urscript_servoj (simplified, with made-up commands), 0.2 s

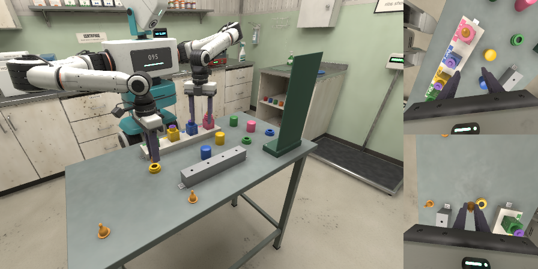R joints 97 45 -101 100 -87 83 -31, 474 -218 95, 1 0 -100, -100 8 -1, 21. L joints 110 22 -109 105 -74 74 20, 413 54 130, 1 -2 -100, 85 53 -1, 66. Torso joints 380. Base. Camera 1004 -437 485, -67 56 -49, 65 76 -3
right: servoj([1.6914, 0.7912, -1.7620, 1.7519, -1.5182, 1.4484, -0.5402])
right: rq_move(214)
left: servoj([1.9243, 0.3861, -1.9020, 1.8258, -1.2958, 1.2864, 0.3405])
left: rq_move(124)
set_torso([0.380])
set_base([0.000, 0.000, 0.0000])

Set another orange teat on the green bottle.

right: servoj([1.7497, 0.8139, -1.7648, 1.9336, -1.4796, 1.4706, -0.3870])
right: rq_move(223)
left: servoj([1.8925, 0.4655, -1.9449, 1.7608, -1.3269, 1.2874, 0.2529])
set_base([0.000, 0.000, -0.0001])
